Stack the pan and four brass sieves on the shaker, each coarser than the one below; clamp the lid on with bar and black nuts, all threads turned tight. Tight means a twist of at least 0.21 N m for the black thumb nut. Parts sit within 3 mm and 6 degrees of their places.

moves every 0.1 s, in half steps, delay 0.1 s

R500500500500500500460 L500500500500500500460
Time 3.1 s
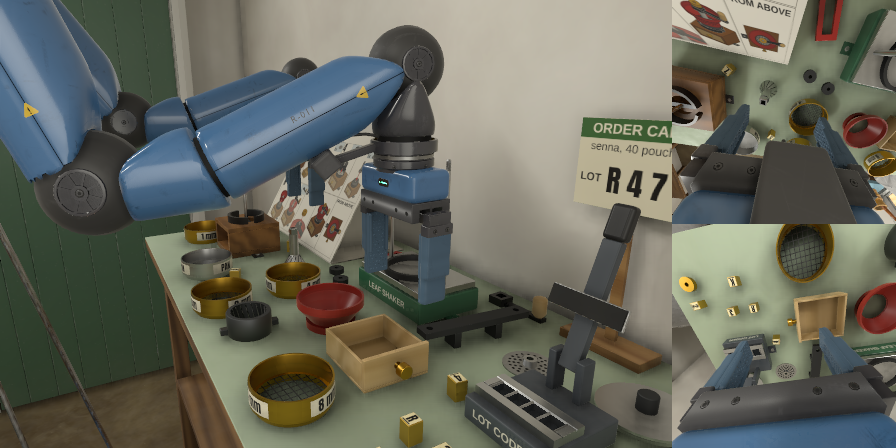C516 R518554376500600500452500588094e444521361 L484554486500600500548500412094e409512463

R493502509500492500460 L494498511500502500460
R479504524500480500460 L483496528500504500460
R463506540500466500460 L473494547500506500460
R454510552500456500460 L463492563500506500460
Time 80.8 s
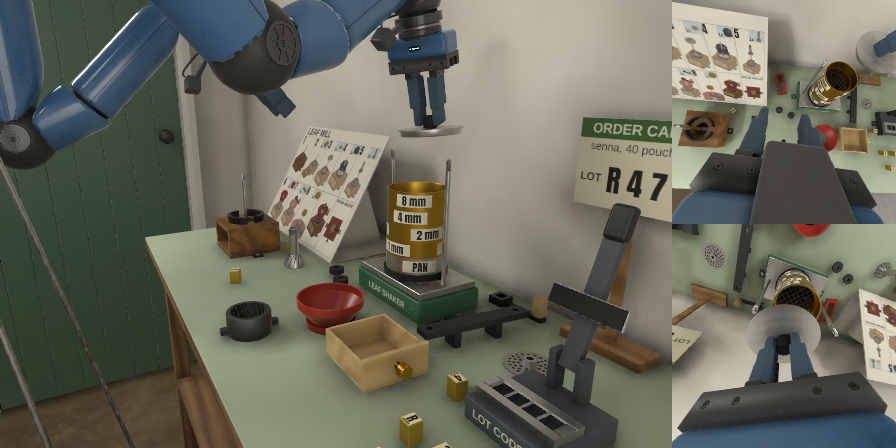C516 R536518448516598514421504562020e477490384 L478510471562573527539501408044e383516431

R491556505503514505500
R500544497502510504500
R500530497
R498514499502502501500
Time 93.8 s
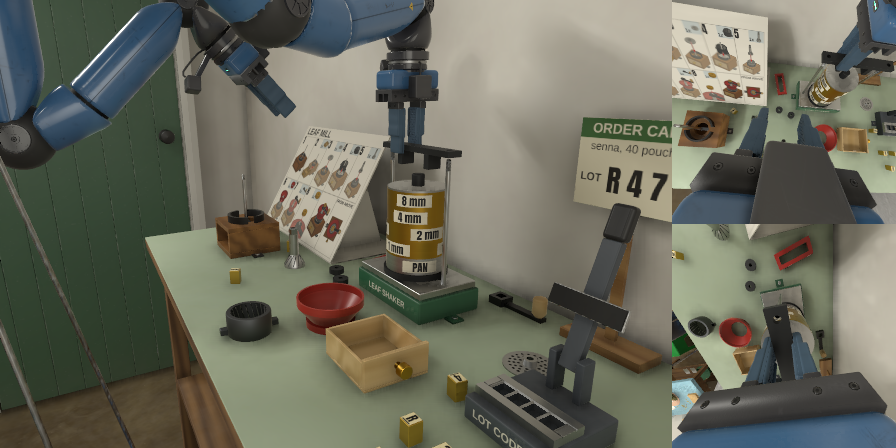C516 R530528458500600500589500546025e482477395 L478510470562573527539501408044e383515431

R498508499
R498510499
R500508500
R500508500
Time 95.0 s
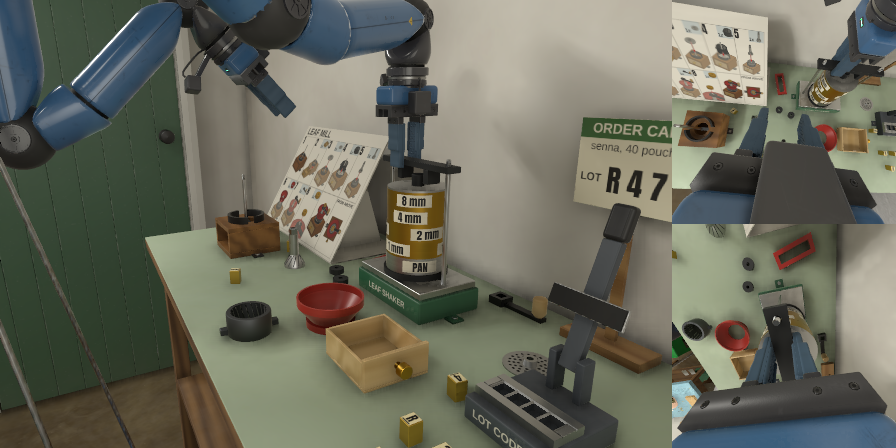C516 R530534458500600500589500546025e482477395 L478510470562573527539501408044e383515431

R500510500
R500508500
hold
hold
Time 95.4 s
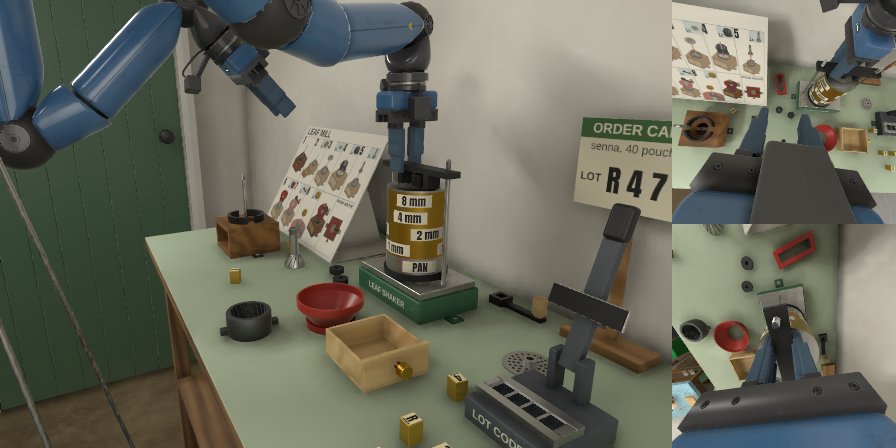C516 R530536458500600500589500546025e482477395 L478510470562573527539501408044e383515431

R500504500500500500513
hold
hold
hold
R500500500
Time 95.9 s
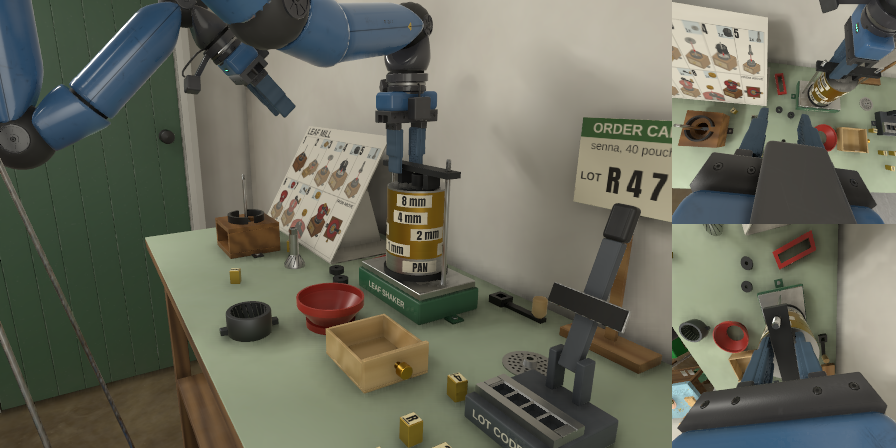C516 R530536458500600500589500546038e482478395 L478510470562573527539501408044e383516431

hold
hold
hold
R498482499 L504516501493494499500
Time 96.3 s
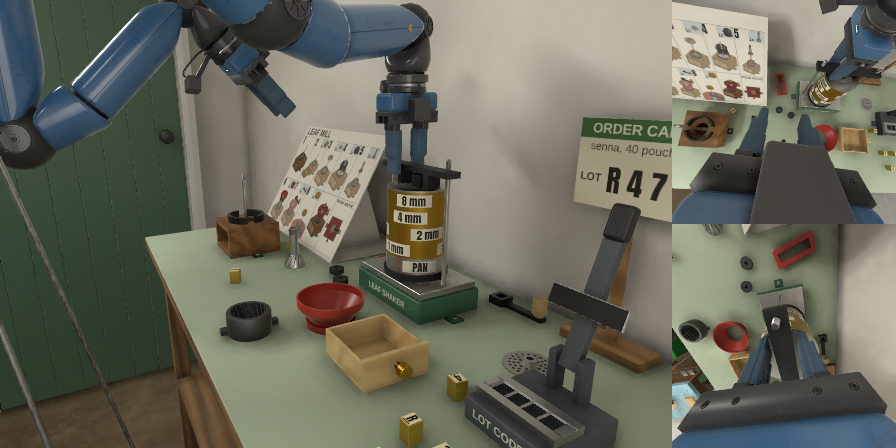C516 R530536458500600500589500546038e481478395 L478510470562573527539501408044e383515431

R498466499 L509532505486484502500
R492456491 L515548507481476505500
R480454477501502498500 L519558508475472506500
R463470453504502495500 L521570509472466506500
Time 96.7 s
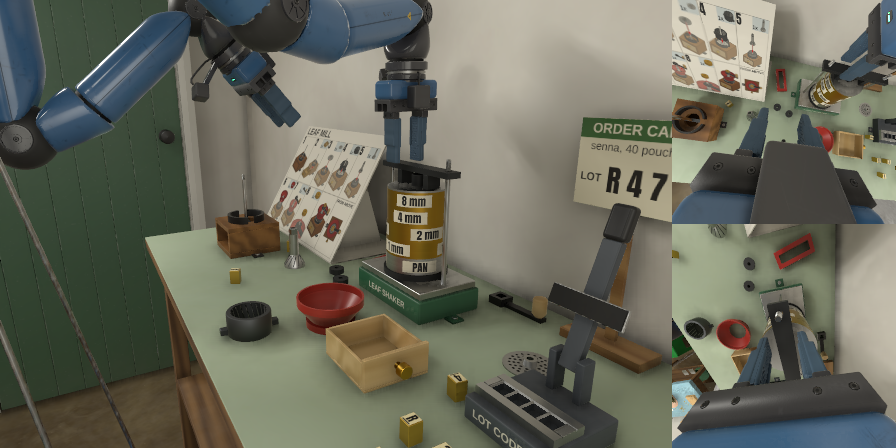C516 R529529457501600500589499545038e480481393 L481518472557578526551491414044e386516432

R449494432505502494500 L523576510471460508500
R447524422504502495500 L522580507471456511500
R451548423502504497500 L524580509471456511500
R457564425499504502500 L524582509473456512500
